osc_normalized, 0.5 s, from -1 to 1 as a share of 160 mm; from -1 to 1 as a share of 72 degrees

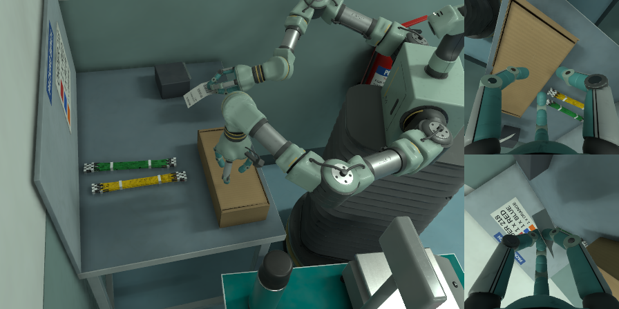R 688 -18 150, 91 21 -36, -37 81 -46, 0, tips 0 -6 147, 7 5 147, -7 3 146. L 562 340 165, 0 0 -100, 10 99 0, 50, tips 0 35 147, 28 -16 147, -28 -16 147. Base. Camera 521 1061 1077, 4 -65 -76, -98 -17 9

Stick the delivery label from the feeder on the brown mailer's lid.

[-0.438, 0.779, 0.077, -0.001, 0.013, -0.001, 1.00, 0.000, 0.000, 0.000, 0.000, 0.000, 0.000, 0.000, 0.000, 0.000, 0.022, -0.020, -0.009, 0.000, 0.000, 0.000, 0.57, 0.000, -0.061, 0.000, -0.036, 0.020, 0.000, 0.047, 0.027, 0.000, 0.000, 0.000, 0.000]
